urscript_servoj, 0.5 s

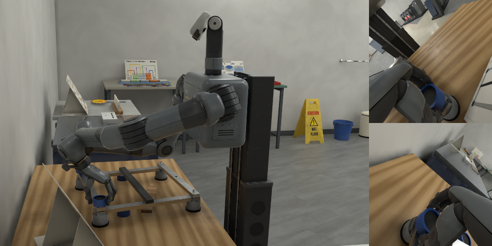R joints 13 17 -9 92 -18 -106 92, 524 -383 95, -1 1 -100, 3 -100 -1, 49, tips 16 14 124, 26 79 124, 6 78 125, -15 74 121. L joints 72 19 -80 72 106 -98 -126, 469 -8 94, 0 -1 -100, 98 -21 1, 48, tips 16 -15 123, 27 -80 124, 6 -79 125, -15 -74 121. Torso joints 734. Base. Camera 546 1445 712, -25 -94 -22, -97 25 3
servoj([0.2241, 0.2976, -0.1585, 1.6114, -0.3198, -1.8582, 1.6070]) # right
rq_move(126) # right
set_thumb([0.016, 0.014, 0.124]) # right
set_index([0.026, 0.079, 0.124]) # right
set_middle([0.006, 0.078, 0.125]) # right
set_ring([-0.015, 0.074, 0.121]) # right
servoj([1.2520, 0.3316, -1.3955, 1.2611, 1.8548, -1.7140, -2.1936]) # left
rq_move(126) # left
set_thumb([0.016, -0.015, 0.123]) # left
set_index([0.027, -0.080, 0.124]) # left
set_middle([0.006, -0.079, 0.125]) # left
set_ring([-0.015, -0.074, 0.121]) # left
set_torso([0.734])
set_base([0.000, 0.000, 0.0000])

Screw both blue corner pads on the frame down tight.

servoj([-0.0277, 0.5723, -0.1816, 1.9125, 0.0348, -1.3697, 0.9662]) # right
rq_move(99) # right
set_thumb([0.017, 0.009, 0.124]) # right
set_index([0.027, 0.084, 0.124]) # right
set_middle([0.006, 0.084, 0.125]) # right
set_ring([-0.016, 0.085, 0.121]) # right
servoj([1.1126, 0.6608, -1.3115, 1.5906, 1.9036, -1.1675, -1.3534]) # left
rq_move(99) # left
set_thumb([0.016, -0.010, 0.123]) # left
set_index([0.027, -0.084, 0.124]) # left
set_middle([0.006, -0.084, 0.125]) # left
set_ring([-0.016, -0.084, 0.121]) # left
set_base([0.000, 0.000, 0.0003])
